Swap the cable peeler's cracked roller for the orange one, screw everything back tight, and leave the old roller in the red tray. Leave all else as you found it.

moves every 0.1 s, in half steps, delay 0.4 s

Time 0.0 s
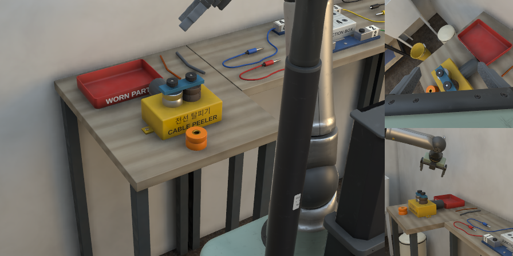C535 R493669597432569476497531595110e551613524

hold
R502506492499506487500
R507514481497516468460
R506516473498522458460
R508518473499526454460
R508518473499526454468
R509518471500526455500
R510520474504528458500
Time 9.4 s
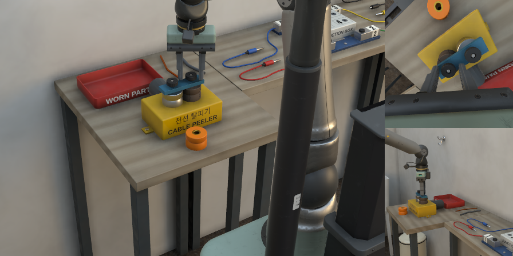C535 R499698584500600500400500509038e548610514

R500500500500610500500
R500500500500610500500
R500500500500608500500
R500500500500608500500
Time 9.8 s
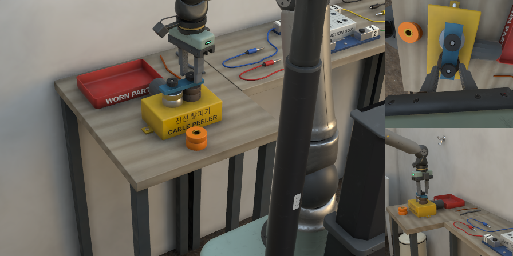C535 R499698584500600500449500586038e547611513

R500500500500602500500
R500500500500564500500
hold
hold
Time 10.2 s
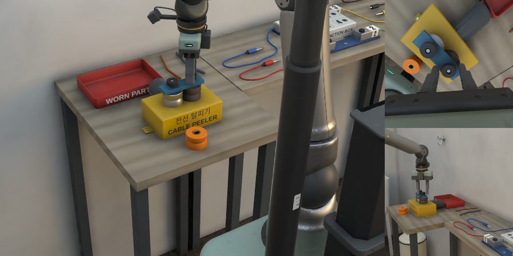C535 R499698584500600500519500598038e547611513

R500500500500500500462
hold
hold
hold
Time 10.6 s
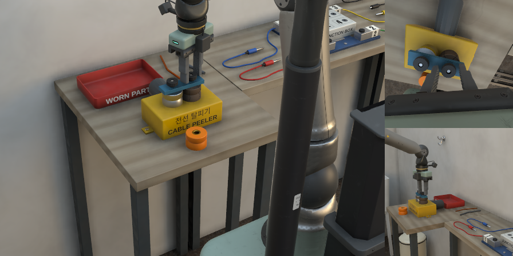C535 R499698584500600500563500577038e547611513

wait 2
R500500500502454500500
R500500500502406500500
R500500500500392500500
R500500500500392500500
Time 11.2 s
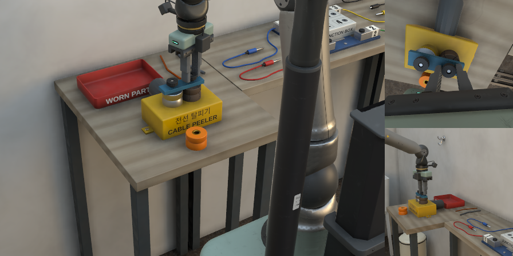C535 R499698584500600499563500577027e547611513

R500500500500390500500
R500500500500390500500
R500500500500390500500
R500500500500390500500
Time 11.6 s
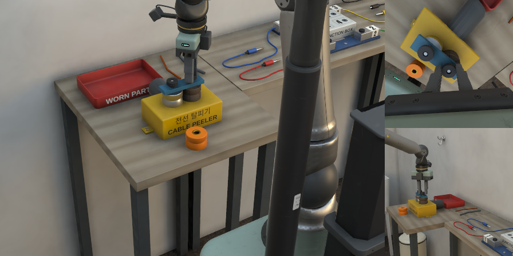C535 R499698584500600500513500599027e547610513

R500500500500392500500
R500500502500390500500
R500500502500390502500
R500500502500390502500
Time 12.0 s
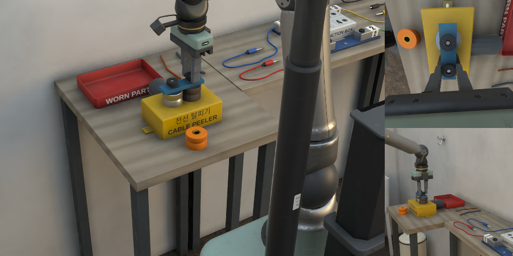C535 R499698584500600500427500569027e548610513

R500500502500390500500
R500500502500390502500
R500500502500390502500
R498500501500390502500
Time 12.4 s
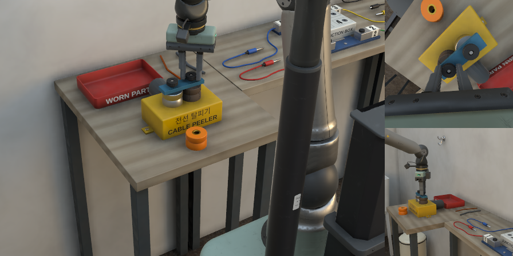C535 R499698584500600500400500503027e548611514

R498500501500392502500
R498500501500390502500
R498500500500390502500
R498500500500390502500
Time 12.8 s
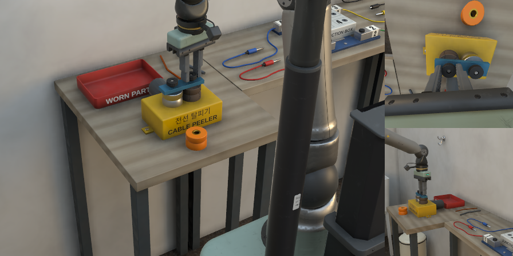C535 R499698584500600500431500427027e548611514

R498500500500390502500
R498500500500390500500
R498500500500390500500
R498500500500392500500
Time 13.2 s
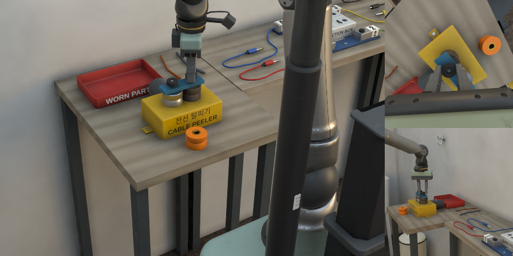C535 R499698584500600500508500400027e549610514

R498500500500390500500
R498500500500390500500
R500500500500390500500
R500500500500398500500
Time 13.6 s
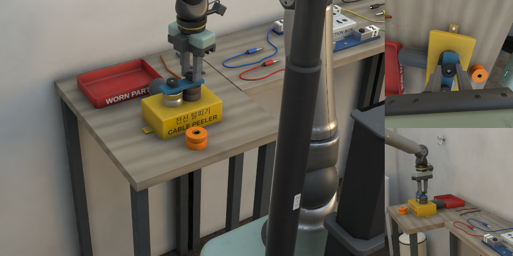C535 R499698584500600500579500439027e549610514

R500500500500436500500e507500506
hold
hold
hold
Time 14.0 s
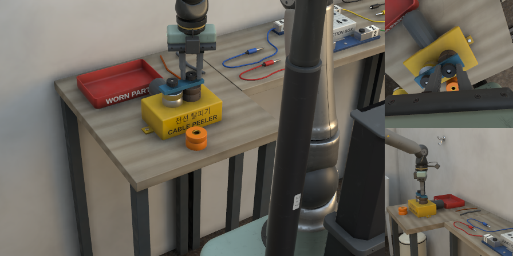C535 R499698584500600500598500518027e549610514

R500500500500500500511
hold
hold
hold
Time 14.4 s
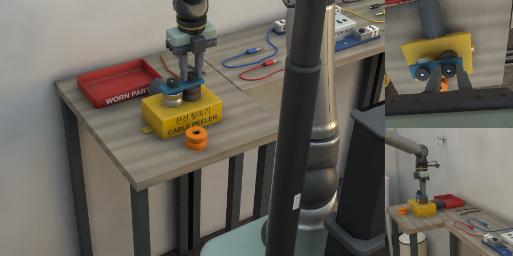C535 R499698584500600500589500545027e550610515

R500500500500526500500
R500500500500570500500
R500500500500600500500
R500500500500608500500
